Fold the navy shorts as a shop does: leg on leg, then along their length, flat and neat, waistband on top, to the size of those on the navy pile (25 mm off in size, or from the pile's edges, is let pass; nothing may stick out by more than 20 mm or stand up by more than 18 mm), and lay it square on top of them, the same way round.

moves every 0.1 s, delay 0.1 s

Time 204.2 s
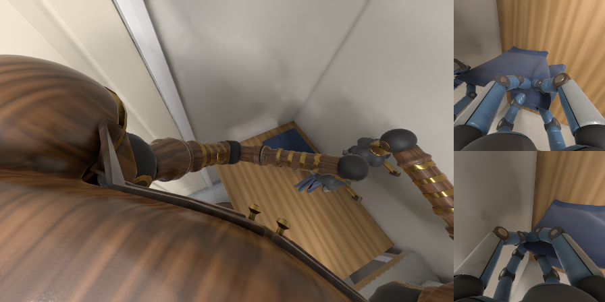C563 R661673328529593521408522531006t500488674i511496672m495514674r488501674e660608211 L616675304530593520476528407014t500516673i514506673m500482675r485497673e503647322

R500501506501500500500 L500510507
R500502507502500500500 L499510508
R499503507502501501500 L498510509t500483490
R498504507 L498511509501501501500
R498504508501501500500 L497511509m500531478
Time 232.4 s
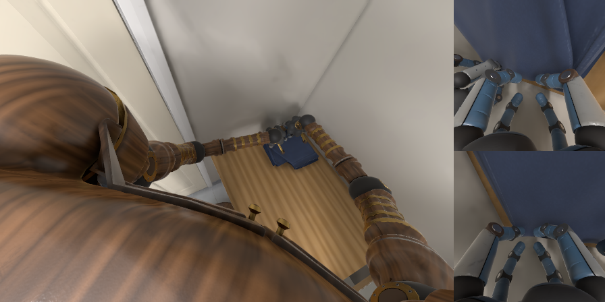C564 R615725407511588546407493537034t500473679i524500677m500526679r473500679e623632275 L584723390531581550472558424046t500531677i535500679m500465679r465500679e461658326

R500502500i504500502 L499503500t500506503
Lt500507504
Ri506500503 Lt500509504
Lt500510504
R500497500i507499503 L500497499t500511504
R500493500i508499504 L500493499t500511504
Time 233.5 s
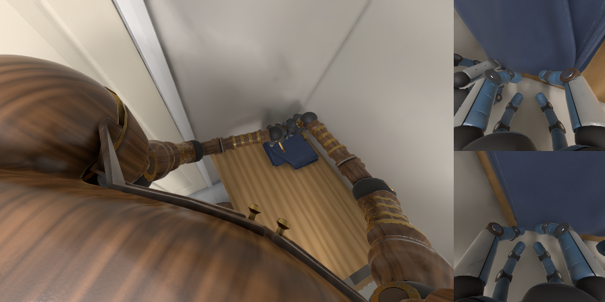C564 R614719406511588546407493537034t500473679i531500681m500526679r473500679e625631273 L583717389532581550472558424057t500542682i535500679m500465679r465500679e459658327

R479498488i496500498e499504496 L480499490t500494497
R484507491e495506499 L485508491
R490514495e492505502 L491513495
R496516498e492504503 L496516498
R499515499e493503504 L499516499
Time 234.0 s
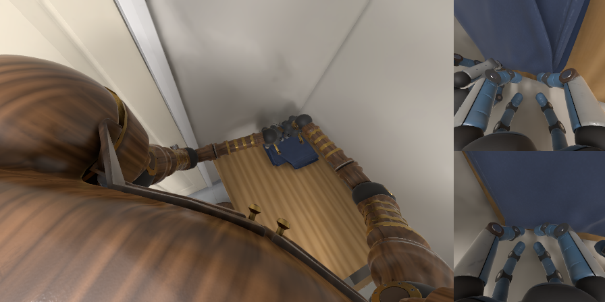C564 R606720402511588546407493537034t500473679i528500679m500526679r473500679e625635271 L575718385532581550472558424050t500535678i535500679m500465679r465500679e453663319

R500512499e494502503 L499513499
R500508498e495501503 L499509499t500501501
R499505499e496501503 L499506499
R499504499e497500504 L499503499
Lt500504502
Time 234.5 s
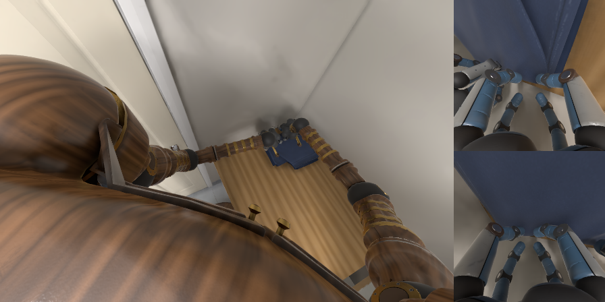C563 R606726402511588546407492537034t500473679i524500677m500526679r473500679e623636272 L575724385531581550472558424047t500532677i535500679m500465679r465500679e454663318

Ri504500502 L500502500
Ri505500502 Lt500506503
R500500500i506500503 Lt500507503
R500497500i507499503 L499497500t500508503
R500493500i508499504 L499492500t500508503
R500487500 L500486500t500507503
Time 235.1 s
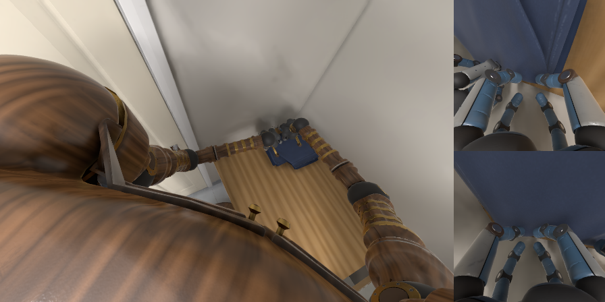C563 R606725402511588546407493537034t500473679i524500678m500526679r473500679e623636272 L575723385531581550472558424048t500533678i535500679m500465679r465500679e454663319

R500481499t500498500i508500502m500503500r497500499 L500481499t500508502i502500500m500498500r497500500
R500478496i506500501 L500479496t500505500
R501478494i500500499 L501479494t500499498i502500500r498500500e501496508
R503481492i497500498 L503481491t500496498
R504484490 L504484490t500496499
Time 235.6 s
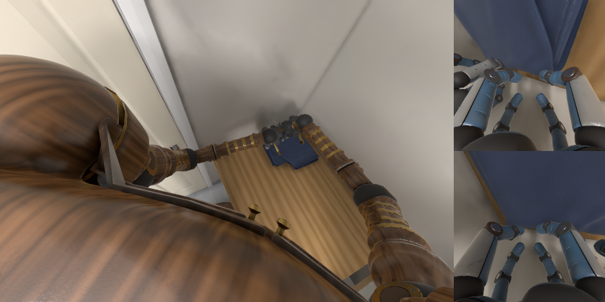C564 R607716400511588546407493537038t500471679i533500680m500529679r471500678e627634269 L576714384532581550472558424058t500542680i537500679m500464679r463500679e453662319

R502491493i498500499 L502490493
hold
R499499500
hold
R500498498t500496500i502500500m500503500r497500500 L499499499t500502500i503500500m500497500r497500500
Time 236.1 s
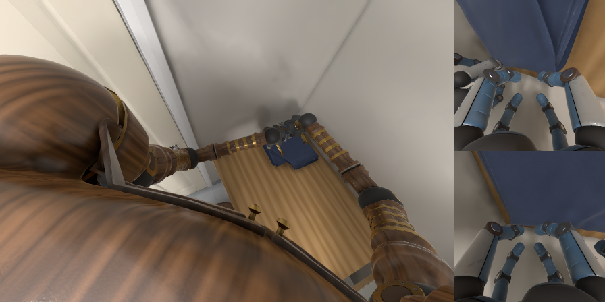C564 R608712398511588546407493537039t500471679i530500679m500529679r470500678e629633266 L577710382531581550472558424055t500538679i537500679m500463679r463500679e454662320

R503497493t500491500i508500500m500509500r492500500 L502497493t500508500i509500500m500491500r492500500
R506495487t500486500i513500500m500514500r487500500 L504496486500500501500t500513500i514500500m500486500r487500500
R509494483501500501500t500484500i517500500m500517500r483500500 L505495482t500516500i517500500m500483500r483500500
R510494482t500483500i518500500m500518500r482500500e510500484 L506495480501499501500t500517500i518500500m500482500r482500500
R511495480t500483500i519500500m500518500r481500500e511499483 L508495478t500514500i515500500m500485500r485500500
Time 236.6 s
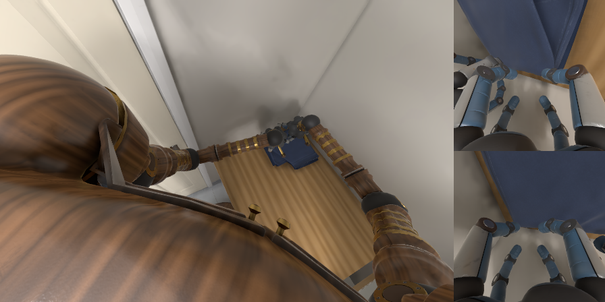C564 R611710393511588547407492537066t500457679i542500679m500542679r458500678e632635261 L579708377531581550471558424081t500551679i550500679m500450679r450500679e455663318

R512495479500500501500t500484500i517500500m500517500r483500500 L508496477500500502500i509500500
R512496477 L508496476500500502500e511498503
R513495476500500501500 L508496475501499501500e512498502
R514496475500499501500 L509496473501499501500
R514497473 L510497471500500502500
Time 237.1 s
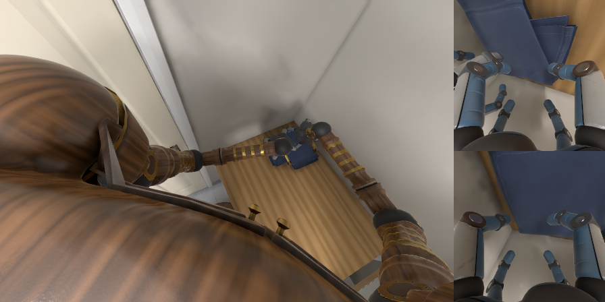C564 R619707380509587548407490536109t500435679i564500679m500564679r436500678e638636244 L584706363528581552471558424109t500564679i564500679m500436679r436500679e462663317

R515497472500500501500 L510498471500500502500
R515497472500500501500 L510499471501499502500
R515498472500499501500 L510499470
R515499472500499501500 L510499470501500501500e518497501
R515500471 L510500470501499502500
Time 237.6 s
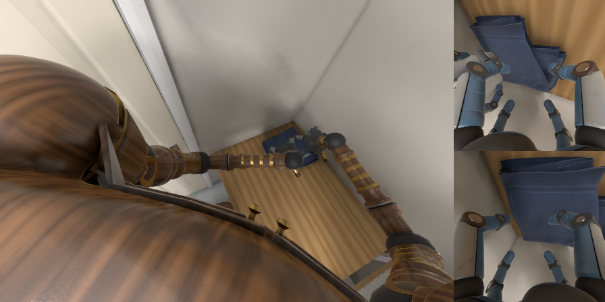C563 R627706365507587549407488535110t500435679i564500679m500564679r436500678e642636227 L590706347525582552469558424109t500565679i564500679m500436679r436500679e470663316

R515501470500500501500 L511501469
R515503471500500502500 L511502469500500502500
R515504471 L510503470
R515505471e505493475 L510505471501500501500
R514506472500499501500 L510506472501499501500
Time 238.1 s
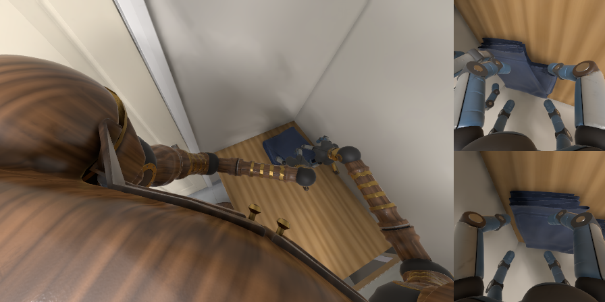C563 R636708349506587549407486535110t500435679i564500679m500564679r436500678e643635210 L596707330521582554468558425109t500565679i564500679m500436679r436500679e481661313

R513507474 L509506472500500502500e522493498
R512507475500500501500 L509507473500500502500e521493498
R512508476500500501500 L509508475e520495495
R511508477 L508508476500500501500e518496494
R510507478500500501500 L507507478500500501500e517495494
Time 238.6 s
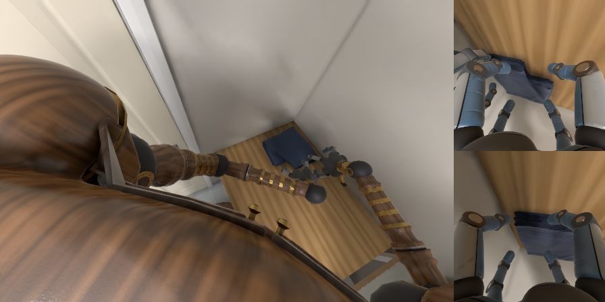C563 R644713335504587550407484534110t500435679i564500679m500564679r436500678e643632197 L602712316518582555467558425109t500565679i564500679m500436679r436500679e492659311

R508507480 L506506480
R508507483 L505506483500500501500
R506506485 L505505485
R503503491 L503503492
L499501497
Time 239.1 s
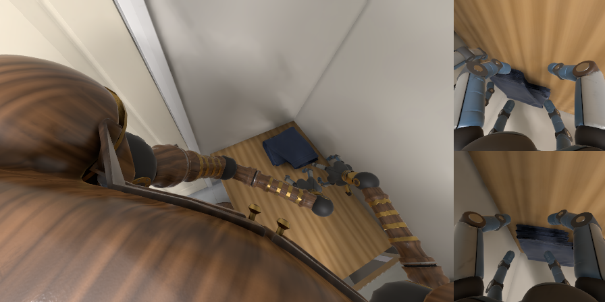C563 R648717327503587550408483534110t500435679i564500679m500564679r436500678e642631190 L606715307516582556466557425109t500565679i564500679m500436679r436500679e498657308

hold
L498499500
hold
hold
hold
L499499499
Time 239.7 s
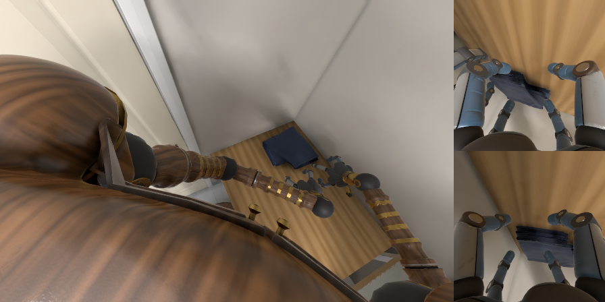C563 R649717326503587550408483534110t500435679i564500679m500564679r436500678e643631190 L606716306516582555466557425109t500565679i564500679m500436679r436500679e498657307

hold
L499499500
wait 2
R497493499 L496493498500500499500
R494486498 L494487497
R491481497499500499500 L492483496500501498500
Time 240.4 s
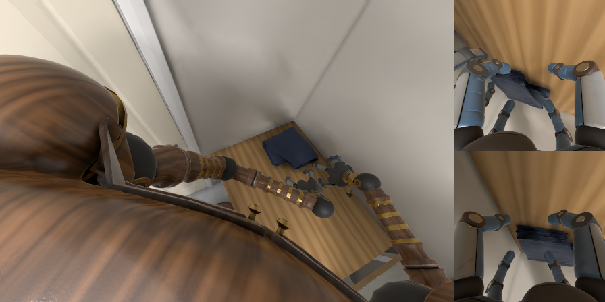C563 R648715326503587550408483534110t500435679i564500679m500564679r436500678e642630189 L605714306517582555467557425109t500565679i564500679m500436679r436500679e497657307

R490479497 L490480495500501498500
R489477497499500498500 L490478495500501498500e494501504
R489476497498500498500 L490478495500500498500e495501504
R489476497498500498500 L490477495500500497500e495502502
R489476497 L490477495e495502501
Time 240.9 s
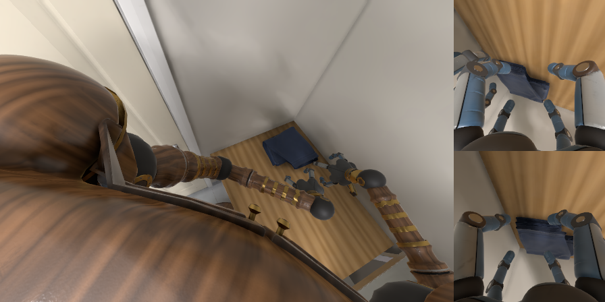C563 R643703324506588548407487535110t500435679i564500679m500564679r436500678e644627188 L601702303521581554468558425109t500565679i564500679m500436679r436500679e493659308

R489477497499500499500 L490478495501501498500e496501501
R490479497498500499500 L490480495501501498500e497500502
R491481498499501499500 L492483496500500498500
R493485498499500499500 L493487497500500499500
R495492498 L496492498
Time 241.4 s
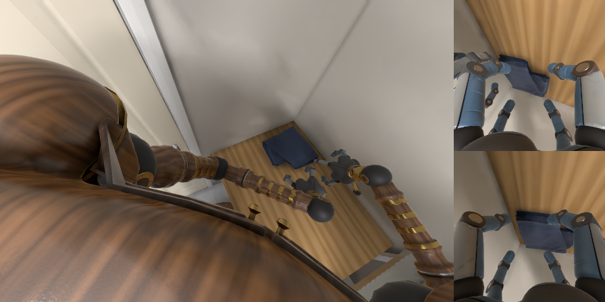C563 R638691323508589546407490536110t500435679i564500679m500564679r436500678e647624187 L597691301526580554469559426109t500565679i564500679m500436679r436500679e489661309

R498497499500500500500
R499499500
hold
hold
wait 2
L497499500
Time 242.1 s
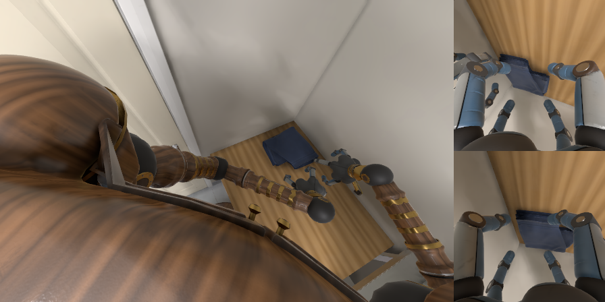C563 R638691323508589546407490536110t500435679i564500679m500564679r436500678e647624188 L597690300526580554469560426109t500565679i564500679m500436679r436500679e489661309

hold
hold
L499500499
hold
hold
hold
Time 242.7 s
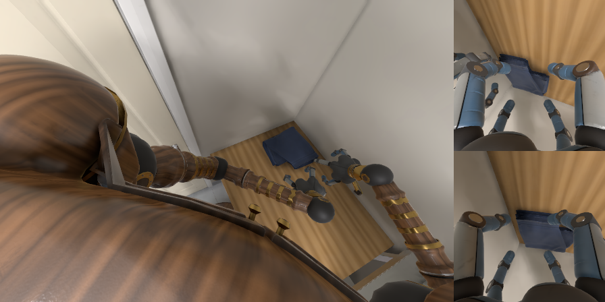C563 R638691323508589546407490536110t500435679i564500679m500564679r436500678e647624188 L596691301526580554469560426109t500565679i564500679m500436679r436500679e489661309

hold
hold
hold
hold
hold
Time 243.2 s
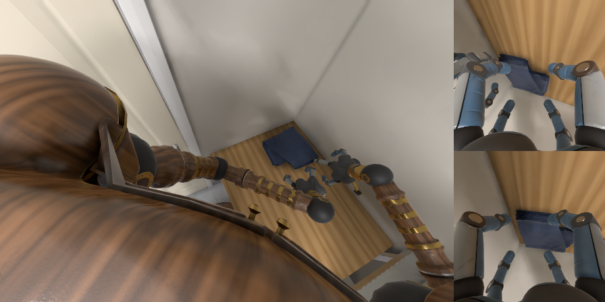C563 R638691323508589546407490536110t500435679i564500679m500564679r436500678e647624188 L596691301526580554469560426109t500565679i564500679m500436679r436500679e489661309

hold
hold
hold
hold
hold
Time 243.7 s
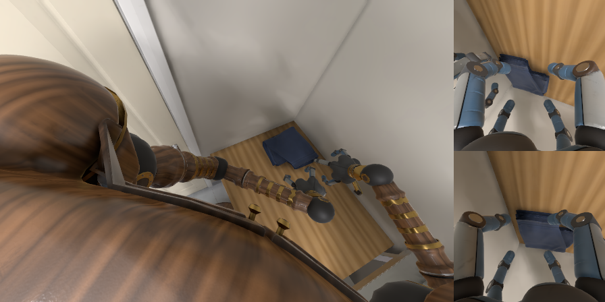C563 R638691323508589546407490536110t500435679i564500679m500564679r436500678e647624188 L596691301526580554469560426109t500565679i564500679m500436679r436500679e489661309

done
